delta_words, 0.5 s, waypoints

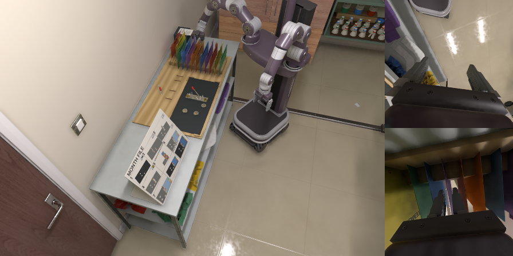R -70 1393 1782, -31 34 -89, 95 3 -32, 20. L 350 1368 1144, 0 100 0, 65 0 -76, 94. Base. Camera 1482, -5 81 58, 100 6 0

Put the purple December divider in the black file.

R left 1 up 9 tipaway 1 tipleft 1 close 20 L right 0 B500500500
